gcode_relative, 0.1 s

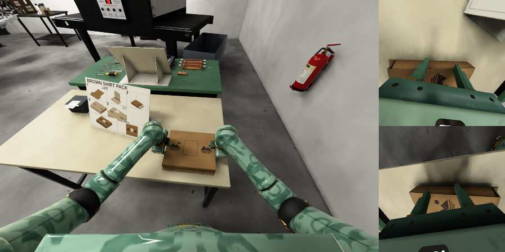R 468 -143 848, 32 -3 -95, -95 2 -32, 60. L 490 132 848, 32 -3 -95, 94 -13 32, 60. Base. Head 0 49. Camera 127 0 1425, 66 0 -75, 0 -100 0

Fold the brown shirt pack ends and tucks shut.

T1 G91 G1 X-2.4 Y-10.5 Z6.1 A0.1 B1.0 C-0.1 S60.0
T2 G91 G1 X-0.2 Y11.9 Z6.1 A0.1 B1.2 C-0.1 S59.8
